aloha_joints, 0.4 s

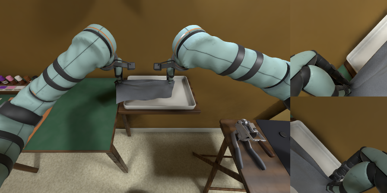R joints 91 52 -55 109 94 -114 109, 572 -95 163, 0 0 -100, 100 0 0, 2, tips 12 27 105, 17 40 105, 7 42 106. L joints 77 39 -34 109 94 -137 111, 572 100 165, 0 0 -100, -100 0 0, 0, tips 13 -27 104, 16 -38 104, 5 -38 106. Torso joints 145. Base. Head 0 34. Camera 217 0 470, 65 0 -76, 0 -100 0
[1.351, 0.689, -0.595, 1.906, 1.643, -2.386, 1.930, 0.00, 0.013, -0.027, 0.104, 0.016, -0.038, 0.104, 0.005, -0.038, 0.106, 1.591, 0.902, -0.963, 1.910, 1.638, -1.983, 1.906, 0.02, 0.012, 0.027, 0.105, 0.017, 0.040, 0.105, 0.007, 0.042, 0.106, 0.145, 0.000, 0.000, 0.000, 0.002, 0.599]

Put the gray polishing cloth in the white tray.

[1.362, 0.672, -0.608, 1.892, 1.634, -2.386, 1.937, 0.00, 0.014, -0.046, 0.097, 0.016, -0.027, 0.098, 0.004, -0.031, 0.101, 1.578, 0.920, -0.955, 1.916, 1.634, -1.972, 1.888, 0.00, 0.015, 0.052, 0.095, 0.016, 0.028, 0.099, 0.004, 0.032, 0.101, 0.145, 0.000, 0.000, 0.000, 0.002, 0.599]
